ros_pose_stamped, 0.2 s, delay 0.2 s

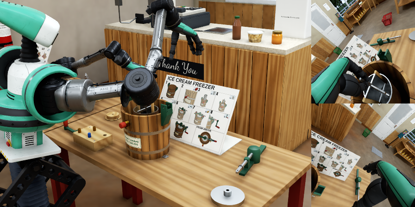R 555 -269 482, 0 0 -100, 100 0 0, 96, tips 15 -12 123, 21 106 124, 4 106 125, -13 107 122, -28 104 102. L 506 -55 291, 5 -9 -99, -86 49 -9, 0, tips 14 -38 124, 23 -50 125, 6 -55 125, -10 -43 56, -22 -42 51. Base. Camera -370 -1384 846, 54 76 -36, 81 -59 -4
right_pose: {position: {x: 0.5545, y: -0.2687, z: 0.4815}, orientation: {x: -0.707, y: -0.707, z: 0.001, w: 0.001}}
right_gripper: {position: 0.0960}
right_thumb: {thumb_x: 0.0149, thumb_y: -0.0120, thumb_z: 0.1231}
right_index: {index_x: 0.0211, index_y: 0.1056, index_z: 0.1242}
right_middle: {middle_x: 0.0039, middle_y: 0.1063, middle_z: 0.1253}
right_ring: {ring_x: -0.0126, ring_y: 0.1067, ring_z: 0.1216}
right_little: {little_x: -0.0282, little_y: 0.1044, little_z: 0.1022}
left_pose: {position: {x: 0.5058, y: -0.0550, z: 0.2909}, orientation: {x: 0.500, y: -0.865, z: 0.053, w: 0.004}}
left_gripper: {position: 0.0000}
left_thumb: {thumb_x: 0.0144, thumb_y: -0.0383, thumb_z: 0.1242}
left_index: {index_x: 0.0235, index_y: -0.0501, index_z: 0.1254}
left_middle: {middle_x: 0.0058, middle_y: -0.0551, middle_z: 0.1250}
left_ring: {ring_x: -0.0104, ring_y: -0.0433, ring_z: 0.0563}
left_little: {little_x: -0.0224, little_y: -0.0422, little_z: 0.0509}
base: {forward: 0.0000, left: 0.0000, turn_left: 0.000}

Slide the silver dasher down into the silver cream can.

right_pose: {position: {x: 0.5542, y: -0.2685, z: 0.4817}, orientation: {x: -0.707, y: -0.707, z: 0.000, w: 0.001}}
left_pose: {position: {x: 0.5056, y: -0.0547, z: 0.2499}, orientation: {x: 0.500, y: -0.865, z: 0.053, w: 0.003}}
left_thumb: {thumb_x: 0.0135, thumb_y: -0.0464, thumb_z: 0.1214}
left_index: {index_x: 0.0235, index_y: -0.0493, index_z: 0.1244}
left_middle: {middle_x: 0.0055, middle_y: -0.0486, middle_z: 0.1218}
left_ring: {ring_x: -0.0105, ring_y: -0.0435, ring_z: 0.0562}
left_little: {little_x: -0.0221, little_y: -0.0422, little_z: 0.0510}
base: {forward: -0.0001, left: 0.0000, turn_left: 0.000}
